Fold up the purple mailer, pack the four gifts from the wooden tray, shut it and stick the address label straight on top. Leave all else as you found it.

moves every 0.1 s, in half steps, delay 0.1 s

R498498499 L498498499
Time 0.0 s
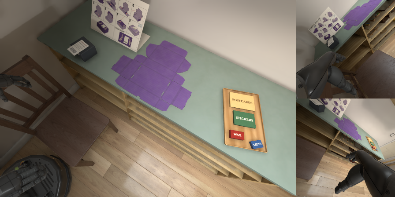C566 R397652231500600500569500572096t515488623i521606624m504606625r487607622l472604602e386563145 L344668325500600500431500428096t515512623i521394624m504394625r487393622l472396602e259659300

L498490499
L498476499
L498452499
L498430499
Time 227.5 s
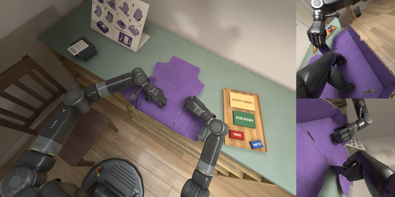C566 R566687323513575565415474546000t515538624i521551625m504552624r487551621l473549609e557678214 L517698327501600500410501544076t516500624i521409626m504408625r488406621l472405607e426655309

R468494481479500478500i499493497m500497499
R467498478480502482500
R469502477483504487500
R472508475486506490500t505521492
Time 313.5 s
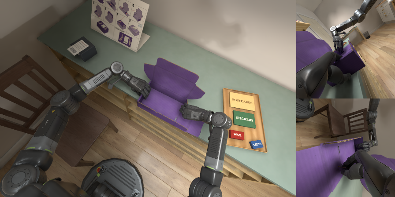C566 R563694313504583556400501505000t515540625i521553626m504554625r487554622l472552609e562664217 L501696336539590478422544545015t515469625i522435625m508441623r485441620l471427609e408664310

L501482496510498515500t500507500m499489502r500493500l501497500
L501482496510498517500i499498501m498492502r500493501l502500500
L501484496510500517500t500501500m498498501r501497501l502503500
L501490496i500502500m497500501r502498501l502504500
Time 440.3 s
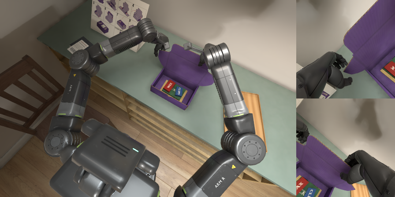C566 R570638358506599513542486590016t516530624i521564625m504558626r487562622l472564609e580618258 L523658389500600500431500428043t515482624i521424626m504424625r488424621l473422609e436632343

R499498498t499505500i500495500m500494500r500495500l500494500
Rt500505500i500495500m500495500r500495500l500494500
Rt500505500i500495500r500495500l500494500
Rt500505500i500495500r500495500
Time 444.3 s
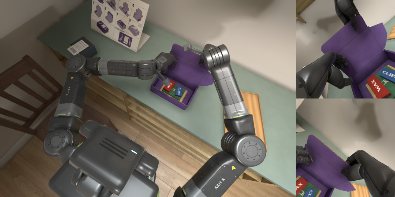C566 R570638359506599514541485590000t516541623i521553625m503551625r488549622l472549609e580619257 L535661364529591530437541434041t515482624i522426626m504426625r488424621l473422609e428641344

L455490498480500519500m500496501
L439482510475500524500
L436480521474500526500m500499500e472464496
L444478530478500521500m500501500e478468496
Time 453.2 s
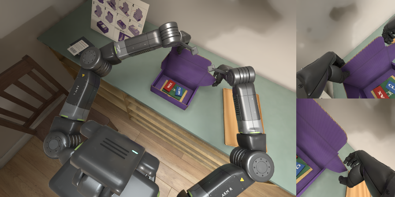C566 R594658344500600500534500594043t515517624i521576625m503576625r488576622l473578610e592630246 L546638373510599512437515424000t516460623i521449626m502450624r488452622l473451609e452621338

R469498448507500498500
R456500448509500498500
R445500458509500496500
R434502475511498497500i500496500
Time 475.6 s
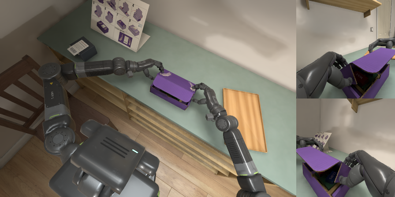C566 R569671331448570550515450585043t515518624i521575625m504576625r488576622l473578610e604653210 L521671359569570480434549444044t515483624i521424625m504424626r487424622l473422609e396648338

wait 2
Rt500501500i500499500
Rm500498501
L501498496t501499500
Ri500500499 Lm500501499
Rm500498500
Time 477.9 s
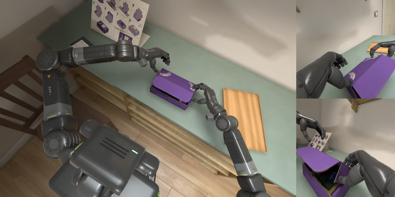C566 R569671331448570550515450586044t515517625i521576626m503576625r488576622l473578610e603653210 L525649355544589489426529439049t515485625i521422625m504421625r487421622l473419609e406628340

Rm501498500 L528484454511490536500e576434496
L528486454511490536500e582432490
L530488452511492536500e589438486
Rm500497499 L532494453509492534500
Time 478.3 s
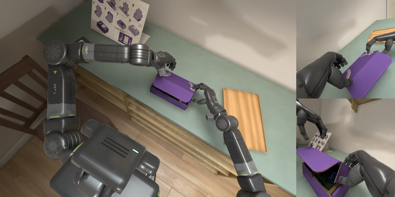C566 R569671331448570550515451586044t515518624i521576626m504576626r488576622l473578610e604653210 L529647347520598499425515436049t515485625i521422625m504421625r487421622l473419609e420615340

L547504451508494525500
L564518449506496514500
Rt500500501 L567530452502498507500
L561536461e570504487
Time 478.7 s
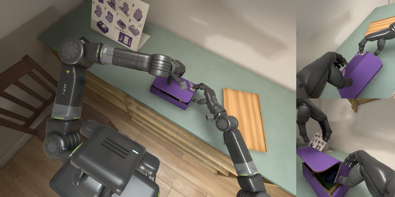C566 R569671331448570550515451586043t515518624i521576626m504576625r488576622l473578610e603653210 L540649337504600504426506433049t515485625i521422625m504421625r487421622l473419609e439608336

Ri500500499 L541536474e548510493
Rm499497500 L518534486e523510498
L501528496
R496498499 L496524499
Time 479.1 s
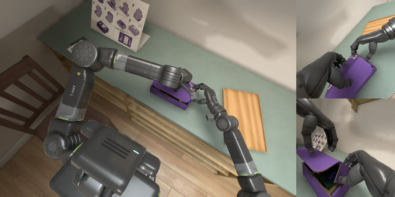C566 R569671331448570550515451586044t515517625i521576625m504576625r488576622l473578610e603653210 L547657332504600504426505433049t515485625i521422625m504421625r487421622l473419609e449609334

R503496497m500497499 L498514501
R512494493t501501499
R526490489 L498500499
R533488484499498498500
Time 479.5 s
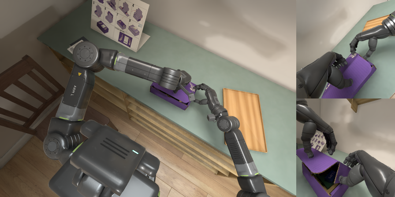C566 R571671331448570549515451586042t515518624i521576625m504574625r488576622l473578610e603653209 L547660333504600503426505433050t515486625i521422625m504421625r487421622l473419609e450610335

R531488486502490492500m500501500 Lt501499499
R520494489506480487500m500502501
R509498490507472483500 Lt501499499
R505498491509470482500 Lt501499500
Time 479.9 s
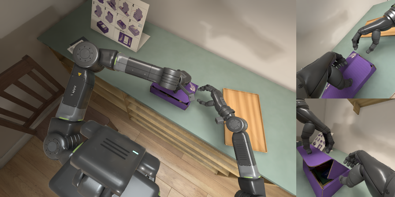C566 R577670328448572546504448586042t515518624i521576625m504575625r488576622l473578610e603657208 L547660333504600504426505433049t515486624i521422625m504421625r487421622l473419609e450610335

R503498490510468480500t500499501
R503498490510468478500e497510524
R503498490510468478500e497504526 Lt501498500
R503500490512468480500e496504528
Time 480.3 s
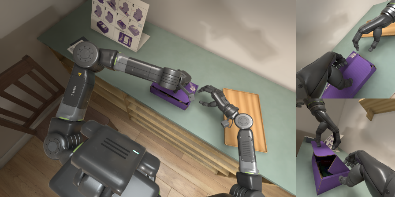C566 R578670326449576540478444580043t515517625i521576625m504575626r488576622l473578610e602661212 L547660333504600504426505433049t515485624i521422625m504421625r487421622l473419609e450610335

R503500490510468480500
R503502490510468480500 Lt501499501
R503498490510468478500
R501500490510468478500
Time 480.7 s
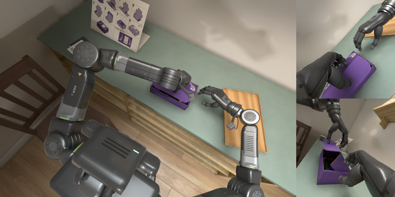C566 R579671324452580535454443568043t515517625i521576625m504575626r488576622l473578610e601661218 L547660333504600504426505433048t515484624i521422625m504421625r487421622l473419609e450611335

R500500492510470480500
R500504492507472481500
R495514496506478485500
R487528501505486491500
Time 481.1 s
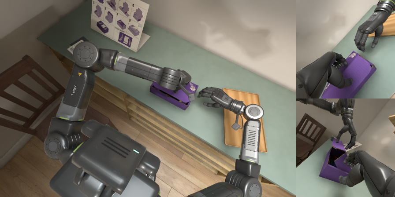C566 R580672322457585530433447552043t515517625i521576625m504575626r488576622l473578610e600660224 L547660333504600504426505433048t515484625i521422625m504421625r487421622l473419609e450611335

R482540505501494496500 Lt500501499
R481544509
R483540510
R486532506 Lt500501500
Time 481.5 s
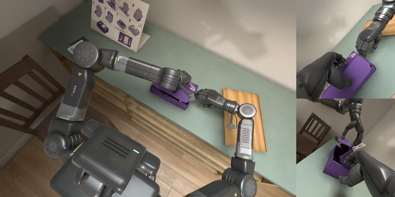C566 R577681323457585530430448549043t515517625i521576625m504575626r488576622l473578610e598664226 L547660333504600504426505433048t515485624i521422625m504421625r487421622l473419609e450611335

R491522504e498506501
R493518502
R496516501m500501500
R496518501 Lt500500501
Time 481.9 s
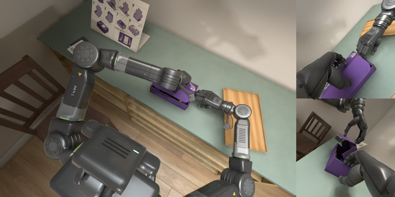C566 R576685324457585530430447549044t515517625i521576625m504576625r488576622l473578610e598665226 L547660332504600504426505433049t515485624i521422625m504421625r487421622l473419609e450611335

hold
R494516500
Ri500499501
Rm500498502
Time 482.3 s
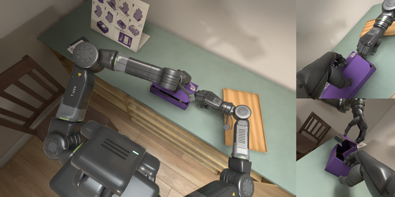C566 R576685324457584531431446548044t515517625i521576625m504577624r488576622l473578610e597666226 L547660332504600504426505433049t515485625i521422625m504421625r487421622l473419609e450611335

hold
Rm500497502
Lt500500499
L495498503
Lt499500499
Rm500497502 L495498503
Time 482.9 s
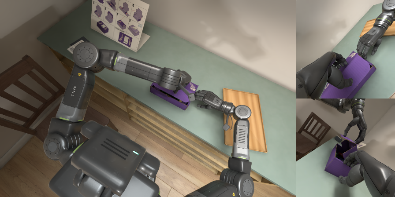C566 R576685324456584532431446548044t515517625i521576626m504577625r488576622l473578610e597666226 L547660333504600504426505433049t515485624i521422625m504421625r487421622l473419609e450611335

hold
Ri500499500
Ri500500499
Lt499500501
Ri500501500 L498500501504500495500
Rm500497501 L496502501507500491500t499499501
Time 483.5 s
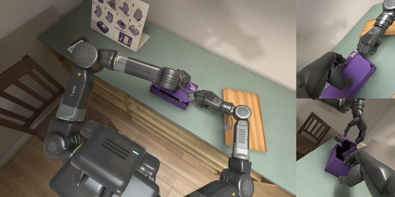C566 R576685324456584532431446548043t515517625i521575625m504576625r488576622l473578610e597666226 L547660333504600504426505433049t515485624i521422625m504421625r487421622l473419609e449611335

L495506503512500487500
L495508503518500482500
L495512505521500477500
L493514504524500474500e483514510
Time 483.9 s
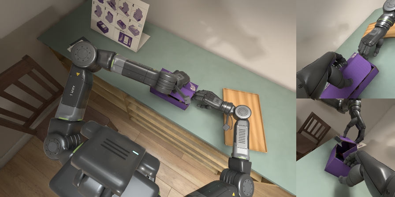C566 R576685324456584532431446548044t515517625i521576626m504576625r488576622l473578610e597666226 L547661333512599511427517434050t515486625i521422625m504421625r487421622l473419609e447612336

Re498504501 L496520507524500474500t499498499e487518511
L499522510522502475500
L503526513518502480500
L503532513513500485500
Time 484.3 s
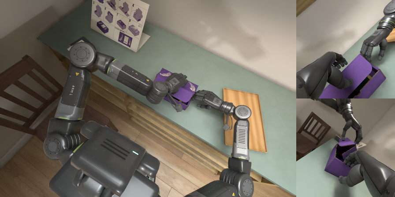C566 R576685324456584532431446548044t515517625i521576626m504576625r488576622l473578610e597666226 L547664335529592526432539438051t515487624i521422625m504421625r487421622l473419609e444615338

Rm500496502 L503532513510500488500t499496499
L501530511509500490500
L498524506509500490500
L497516503508498492500t499496500
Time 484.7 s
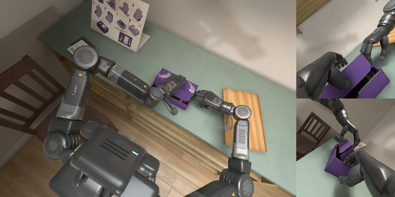C566 R576685324456584532431446548044t515517625i521576626m504576626r488576622l473578610e597666226 L548669336537587533435549442050t515486624i521422625m504421625r487421622l473419609e444622340

Rm500497501 L497510503506498493500t499496501
hold
hold
L498504506500500500500
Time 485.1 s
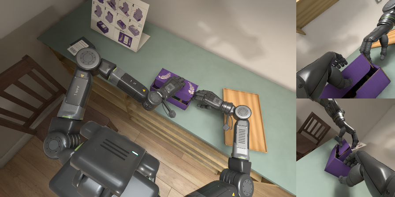C566 R576684324456584532431446548043t515517625i521576626m504576626r488576622l473578610e597666226 L548671336540584536438554443049t515485624i521422625m504421625r487421622l473419609e444625341

Rm501497500
L499506504502500499500e504502499
L496508501506500493500e502506501
L490514497511500489500
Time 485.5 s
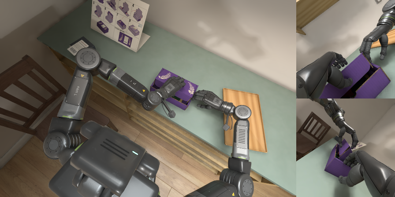C566 R576685324456584532431446548044t515517625i521576626m504576625r488576622l473578610e597666226 L547671336541584537438555444048t515485624i521422625m504421625r487421622l473419609e444625341

L486520492512500487500
L484522489
Rm500496501 L484516489497500503500
L485510494485500517500t499499500
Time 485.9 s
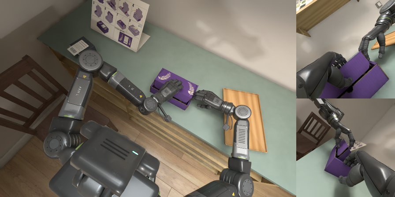C566 R576685324456584532431446548044t515517625i521576626m505576625r488576622l473578610e597666226 L545675334546579541441562447048t516483625i521419625m504421625r487421622l473419609e444629342

L485508496478500525500t498500500m500501500e493468496
L485508496475500528500i500505500e495466495
L484512491476500526500t500501500i500506500m500503500e497474495
L484516489482500520500t501502500i499507500m500505500e501486496
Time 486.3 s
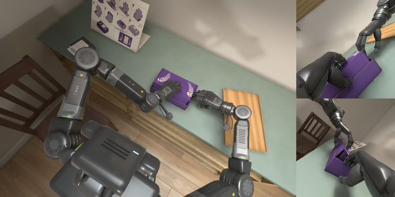C566 R576685324456584532431446548044t515517625i521576626m504576625r488576622l473578610e597667226 L543676332532590529433544440051t514483625i521417626m504417626r487421622l473419609e443624341

Rm499495500 L484520489489500511500i499507500e502498499
L489522489m500504500e506506500
L493522490
L494520490i500502499
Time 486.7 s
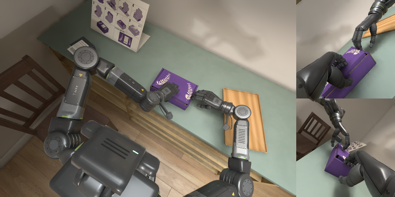C566 R576685324456584532431446548043t515517625i521576626m504576625r488576622l473578610e597667226 L540681330526594523430535437048t515485625i521423626m504421626r487421622l473419609e443623341

L495518495i500501499
L497516497i500498500m499502499
L497512497i500497501
Rm500496502 Li500497500
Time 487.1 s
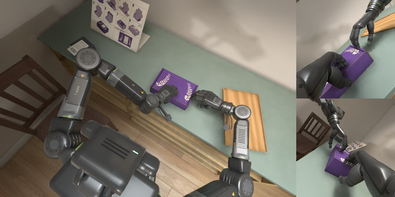C566 R576685324456584532431446548043t515517625i521576626m504576625r488576622l473578610e597667226 L540684329526594523430535437048t515485625i521423625m504422625r487421622l473419609e443625341

hold
Rm501496502 Lm501503500
R496518501 L498504501
hold
Rm500496501 L498502499t500497500i500502500m501504500r500503500l500501500
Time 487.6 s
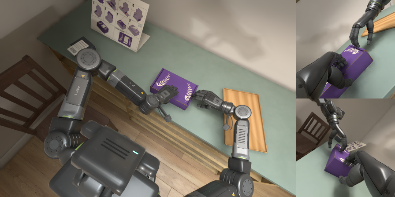C566 R576685324456584532431446548044t515517625i521576626m504576626r488576622l473578610e597667226 L540684329526594524430535437049t515485625i521421625m504421625r487421622l473419609e444626341

R494512500 L498498499t500495499m500501500l500503500
R494506500 L498492501t501485498i500507500m500504500
R491494502492500492500 L492480508t502475494i500512498m500508498
R491480502487504486500m500497500 L482464518500498500500t502477494i500513498m500509499
R489466503483508481500 L470450533500494500500t499512502i500495501m500499501e459468499
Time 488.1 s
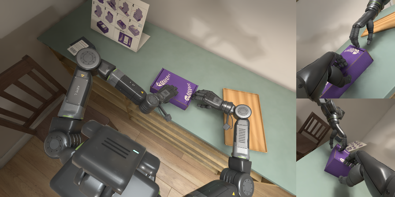C566 R576684324457585530430448549043t515517625i521576626m504574626r488576622l473578610e598666227 L539683330526594523430534437028t516470622i521429624m504425624r487424622l473421609e443625341

R489456503477510477500m500501500 L458442544500494500500e445466497
R487452503475512472500m500503500 L452442553500494500500e435468496
R486454504475512472500e504432524 L452448551500494500500e435476496
R488456507475514470500m500502499 L463460544500494500500
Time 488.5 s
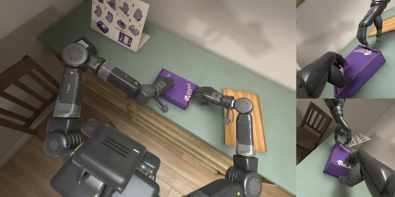C566 R574677325473594519427467560042t515517625i521576626m504573626r488576622l473578610e599656229 L532673338525594524433534435040t515480624i521425625m504424625r487424622l473422609e432619341

R488454507473514472500 L475470528500496500500
R488458505473512472500 L488486513
R488458505475512472500 L495494505
R488460505477512473500
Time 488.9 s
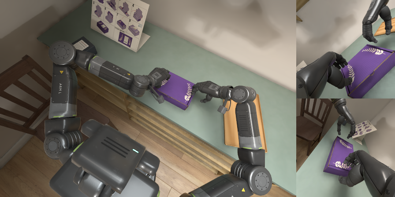C566 R573669325493600503429493570043t515517625i521576626m504575625r488576622l473578610e598643235 L527667344524594525435534433042t515482624i521424625m504424625r487424622l473422609e424616340

R488462505478512475500
R491470504483508481500
R493480502487506486500
R496490499494502492500
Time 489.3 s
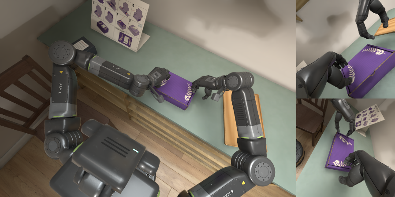C566 R572662326510599487435516575043t515517625i521576626m504575625r488576622l473578610e594633243 L527667345524594525435534433042t515482624i521424625m504424625r487424622l473422609e424616340

hold
R501498498
R501498498500500500500
hold
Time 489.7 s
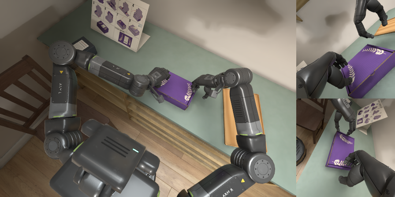C566 R572661326513598484437521575043t515517625i521576626m504575625r488576622l473578610e593631244 L527667345524594525434534433042t515482624i521424625m504424625r487424622l473422609e424616340

hold
hold
L501498496
hold
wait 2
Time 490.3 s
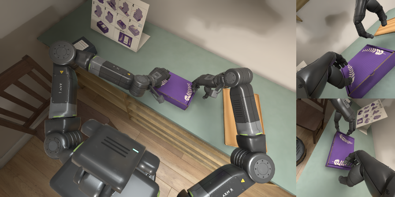C566 R572661326513598484437521575043t515517625i521576626m504575625r488576622l473578610e593631245 L527667344524594525434534433042t515482624i521424625m504424625r487424622l473422609e424616340

hold
Le499536510
L499498498e499570518
Le501586519
Le502586515
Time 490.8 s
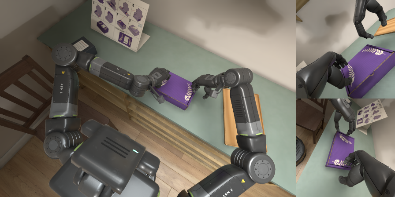C566 R572660326513598484437521575043t515517625i521576626m504575625r488576622l473578610e593631244 L527666344524594525434534433042t515482624i521424625m504424625r487424622l473422609e424623342

Le507588510
L499500498e513594506
Le516592500
Le520590495
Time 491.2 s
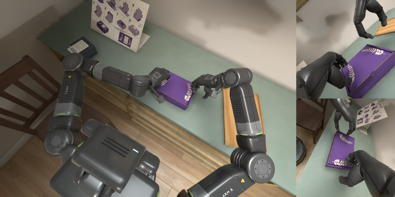C566 R572661326513598484437521575043t515517625i521576626m504575625r488576622l473578610e593631245 L527667344524594525434534433042t515482624i521424625m504424625r487424622l473422609e425640344

Le524590490
Le529590485
Le533588478
Le537588473
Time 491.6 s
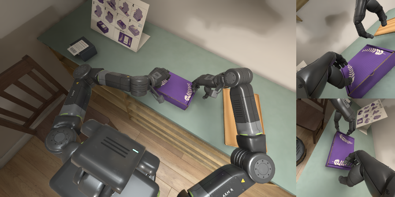C566 R572661326513598484437521575043t515517625i521576626m504575625r488576622l473578610e593631244 L527666344524594525435534433042t515482624i521424625m504424625r487424622l473422609e430658342

Le540584468
Le546584461
Le552578454
Le553572451
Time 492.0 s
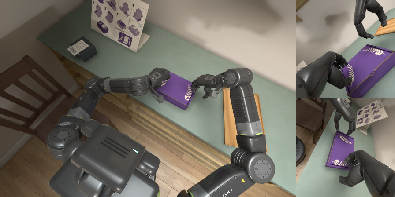C566 R572661326513598484437521575043t515517625i521576626m504575625r488576622l473578610e593631244 L527667344524594525435534433042t515482624i521424625m504424625r487424622l473422609e438676336

L499500498e540552461
Le521524479
hold
hold
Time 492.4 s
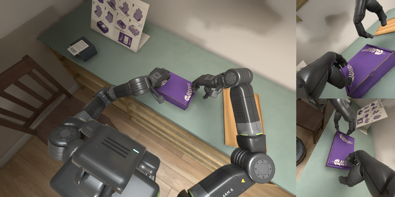C566 R572661326513598484437521575043t515517625i521576626m504575625r488576622l473578610e593631244 L527667344524594525435534433042t515482624i521424625m504424625r487424622l473422609e446686329

hold
hold
Lt500501500i500498500m500501500
Lt500508501i499491501m500510495r501506498l500502500
Lt500518501i497481501m501523480r501520487l502516497
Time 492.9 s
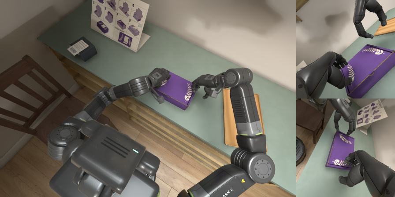C566 R572661326513598484437521575043t515517625i521576626m504575625r488576622l473578610e593631244 L527667344524594525435535433043t515482624i521423626m504425625r487424622l473422609e446686329

Lt500525499i495478499m502529462r502535465l505534482
Lt500522498i496481497m502519458r502526456l506536460
Lm501508475r502512462l504519457
Lm500501489r501501480l501505474
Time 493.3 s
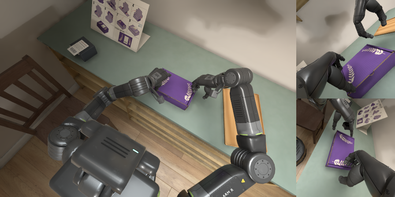C566 R572661326513598484437521575043t515517625i521576626m504575625r488576622l473578610e593631244 L527667344524594525435535433068t515510624i516397625m506456581r490460579l479461579e446686329

Lm500500496
Ll500500498
L493496504t500491501i499505501r500500499l500499497
L479492515501498498500t500485501i499510501
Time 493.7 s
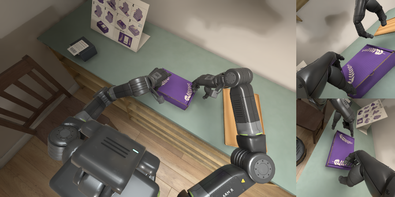C566 R572661326513598484437521575043t515517625i521576626m504575625r488576622l473578610e593631244 L527667344524594525435535433071t515511623i515395624m506456575r490460567l479462562e446686329

L460488532502496499500t500485501i500512501
L440484550503494497500t500488500i500513500
L424478564505492495500t500487500i500513500
L416476570505492495500t500487500i500513500
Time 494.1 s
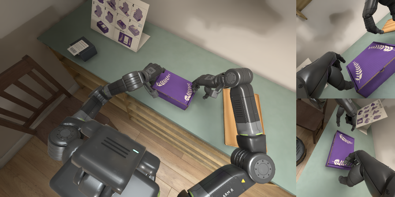C566 R572661326513598484437521575043t515517625i521576626m504575625r488576622l473578610e593631244 L518664352525593527438537431044t515493624i515412625m506456575r490460566l479461560e440686330

L413476573505492495500t500495500i500507500
L412474575505490495500t500497500i500505500
L414474576507490496500t500498500i500504500
L414474576507490496500
